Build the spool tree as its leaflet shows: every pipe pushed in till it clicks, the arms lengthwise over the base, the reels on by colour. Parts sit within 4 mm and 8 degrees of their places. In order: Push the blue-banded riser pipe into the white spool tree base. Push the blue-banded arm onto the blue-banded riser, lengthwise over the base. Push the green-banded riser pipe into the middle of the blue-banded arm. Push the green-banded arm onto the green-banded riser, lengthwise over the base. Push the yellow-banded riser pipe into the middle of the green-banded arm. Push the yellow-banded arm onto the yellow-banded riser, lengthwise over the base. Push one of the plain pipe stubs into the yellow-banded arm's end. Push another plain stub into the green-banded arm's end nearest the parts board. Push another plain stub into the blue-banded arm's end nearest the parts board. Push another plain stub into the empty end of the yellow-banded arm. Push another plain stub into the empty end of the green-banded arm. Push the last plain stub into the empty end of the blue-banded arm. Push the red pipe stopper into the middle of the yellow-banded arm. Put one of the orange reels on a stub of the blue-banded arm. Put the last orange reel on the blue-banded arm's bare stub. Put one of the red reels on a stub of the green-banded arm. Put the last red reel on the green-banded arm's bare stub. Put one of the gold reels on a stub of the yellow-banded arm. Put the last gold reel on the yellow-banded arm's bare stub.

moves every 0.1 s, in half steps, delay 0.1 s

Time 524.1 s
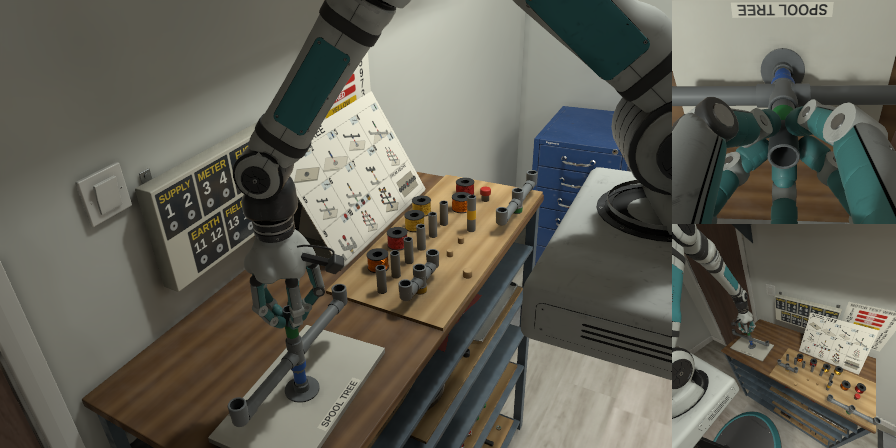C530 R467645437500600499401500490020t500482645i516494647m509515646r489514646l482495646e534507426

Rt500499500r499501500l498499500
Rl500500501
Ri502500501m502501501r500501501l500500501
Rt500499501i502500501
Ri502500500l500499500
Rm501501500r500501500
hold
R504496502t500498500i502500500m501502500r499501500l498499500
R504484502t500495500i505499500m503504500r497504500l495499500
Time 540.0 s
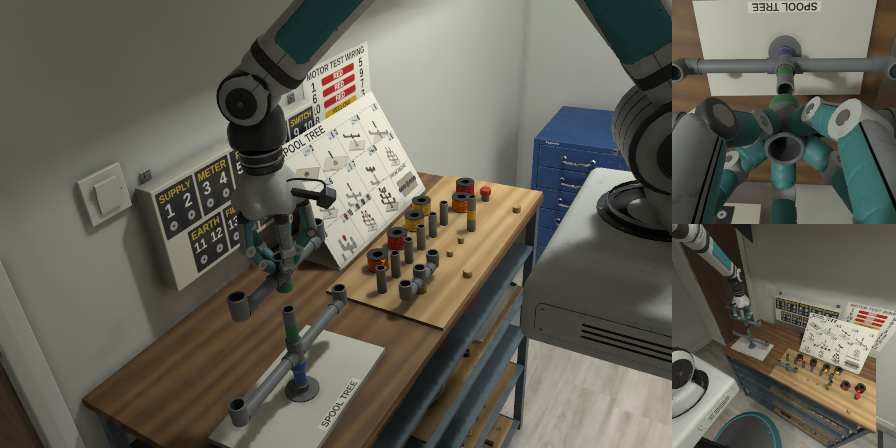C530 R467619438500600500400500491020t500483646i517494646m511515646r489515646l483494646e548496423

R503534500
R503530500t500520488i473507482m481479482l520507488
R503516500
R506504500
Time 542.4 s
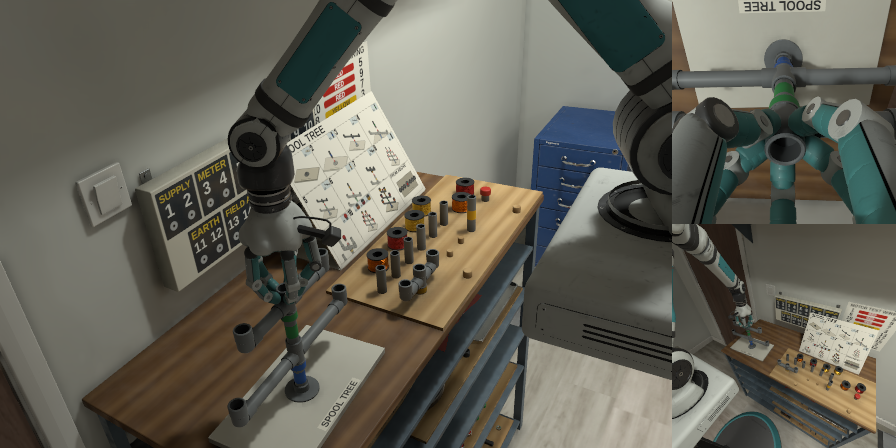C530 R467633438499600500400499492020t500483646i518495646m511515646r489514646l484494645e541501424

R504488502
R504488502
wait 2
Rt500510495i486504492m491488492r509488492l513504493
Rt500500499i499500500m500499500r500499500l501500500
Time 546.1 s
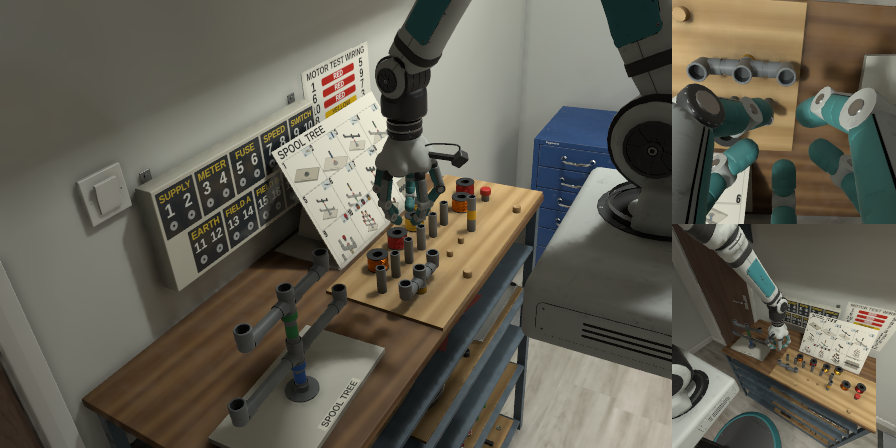C530 R523634494499600499400499491037t500473646i525492646m515521646r484521647l475492646e566493445

R560516592
R560516592501500499500
R558514591
R558514591
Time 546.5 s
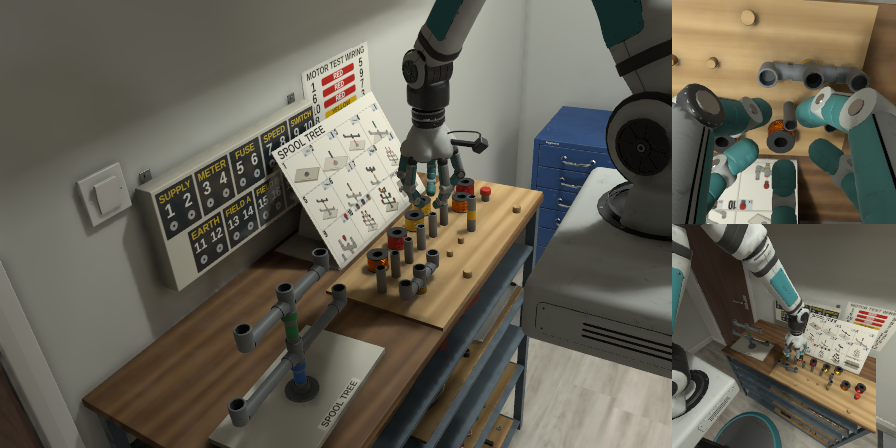C530 R535638514499600499400499490037t500473646i525492646m515521646r484521647l475492646e569498456

R560516589
R560516589
R560516589
R558516588
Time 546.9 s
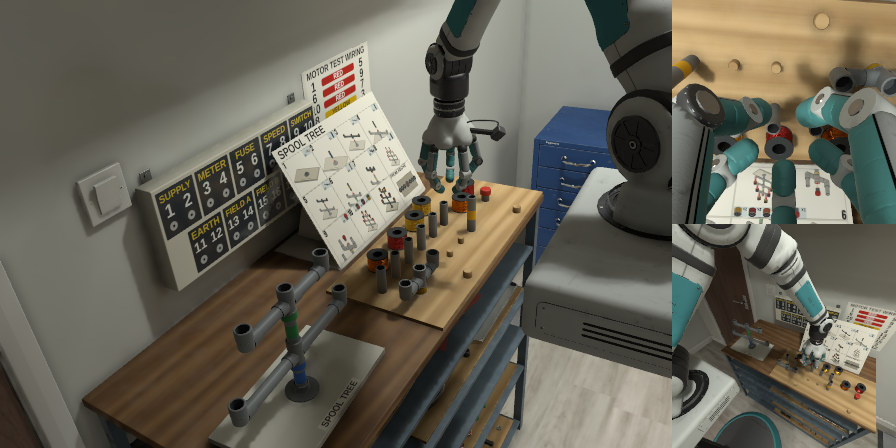C530 R548641534499600499400499490037t500473646i525492646m515521646r484521647l475492646e573505468

R558514588
R554514581
R547512571
R534508551
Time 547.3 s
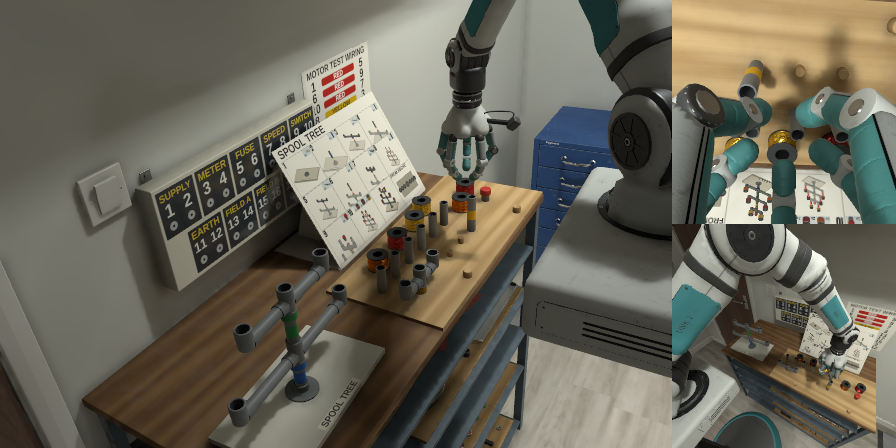C530 R561645554499600499400499490037t500473646i525492646m515521646r484521647l475492646e577514479

R522504532501498499500
R511500514
hold
hold
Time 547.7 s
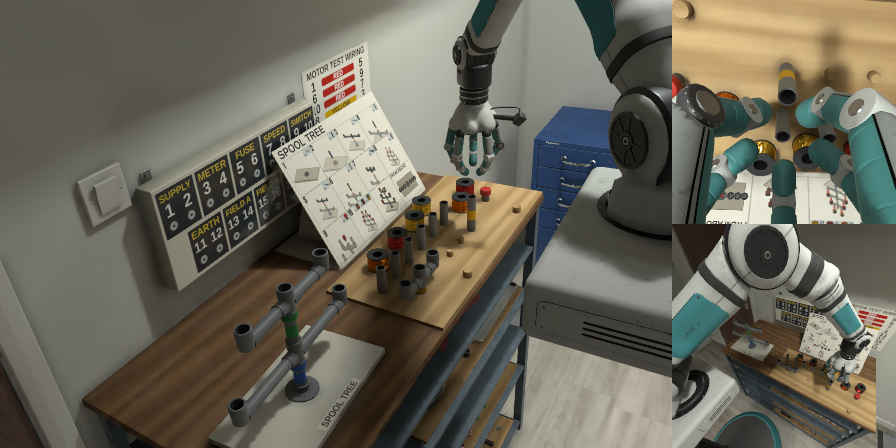C530 R563646557500600499401500490037t500473646i525492646m515521646r484521647l475492646e579516482

hold
hold
hold
R499498496
R497498494
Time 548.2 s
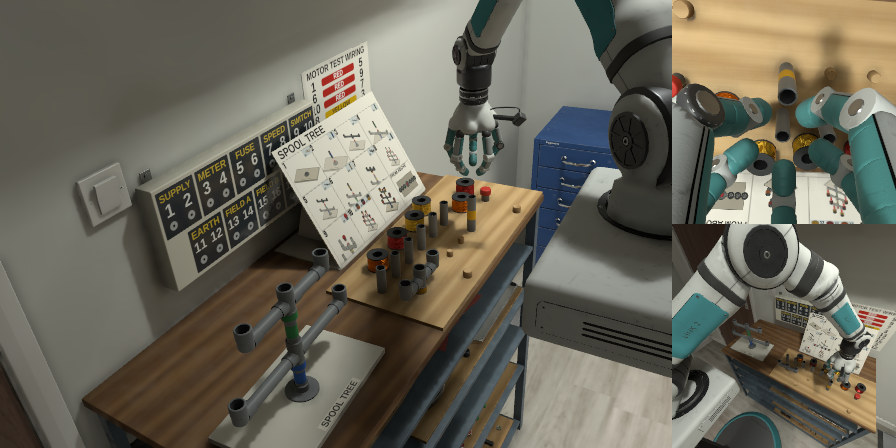C530 R563646557500600499401500490037t500473646i525492646m515521646r484521647l475492646e578516482

hold
hold
hold
R501512499
R500530497
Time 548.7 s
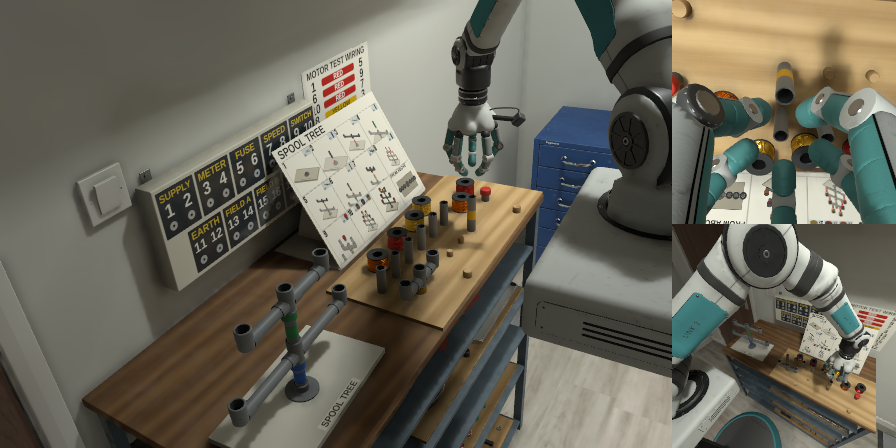C530 R562646557500600500401500490037t500473646i525492646m515521646r484521647l475492646e578517482

R502554496
R502568496
R502574496
R501568499
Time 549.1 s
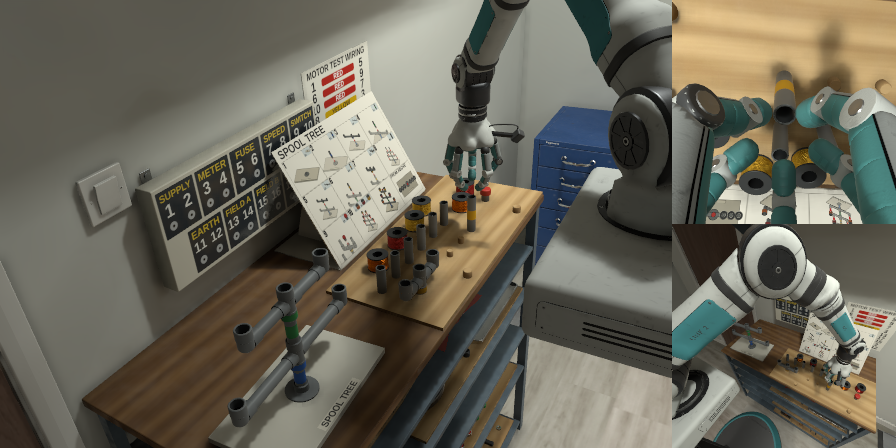C530 R562659556500600499401500490037t500473646i525492646m515521646r484521647l475492646e577525488

R501552499
R502536496
R502516496
R500502497
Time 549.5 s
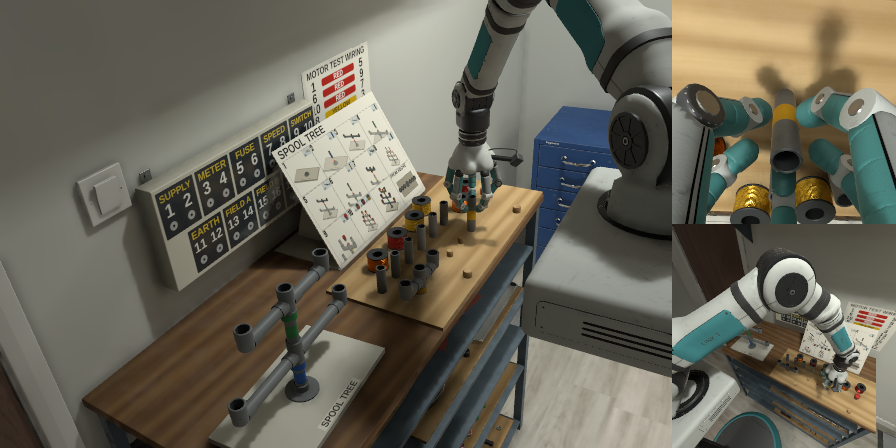C530 R563670556500600499401500490037t500473646i525492646m515521646r484521647l475492646e576530491

R500498497
hold
Rt500501500i499500500m499499500r501498500l501500500
Rt500504500i496501500m498496500r503496500l504501500
Rr503496500
Rt500504500i496501500m497496500r504495500l505502500
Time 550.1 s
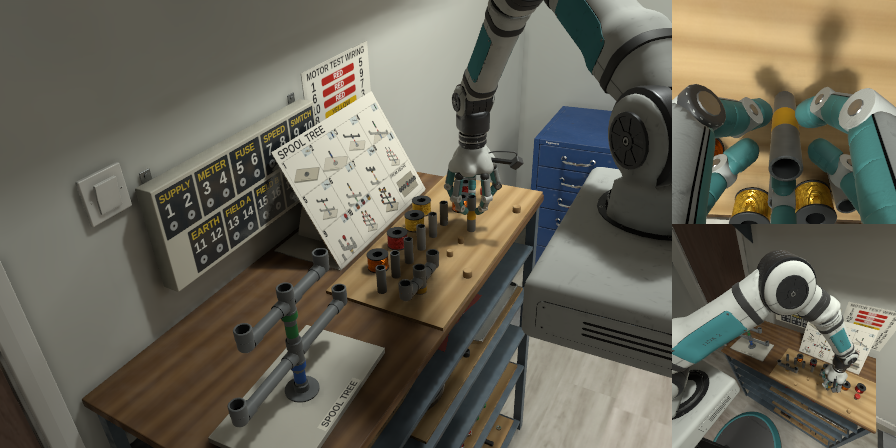C530 R562670556500600500401500490033t500475646i523493646m514520647r486519647l476492647e576530491

Rt500504500i496501500m497496500r504495499l505502500
Rt500504500i496501500m497496500l505502500
Rt500504500i496501500m497496500r503495500l505502500
Rt500504500i495501500m497496500r503496500l505502500
